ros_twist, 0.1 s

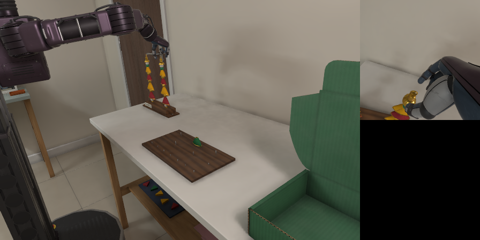R 617 20 295, 5 34 -94, 99 -11 1, 26, tips 13 13 104, 13 66 105, 6 37 62, -9 34 55, -18 33 50. Base. Camera 110 -1112 458, 42 83 -38, 87 -48 -9

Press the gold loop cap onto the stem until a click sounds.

twist: {linear: {x: -0.015, y: -0.114, z: 0.074}, angular: {x: 0.24, y: 0.03, z: -0.01}}
gripper: {position: 0.026}
thumb: {thumb_x: 0.000, thumb_y: 0.000, thumb_z: 0.000}
index: {index_x: 0.000, index_y: 0.000, index_z: 0.000}
middle: {middle_x: 0.000, middle_y: 0.000, middle_z: 0.000}
ring: {ring_x: 0.000, ring_y: 0.000, ring_z: 0.000}
little: {little_x: 0.000, little_y: 0.000, little_z: 0.000}
cmd_vel: {linear: {x: 0.000, y: 0.000}, angular: {z: 0.00}}
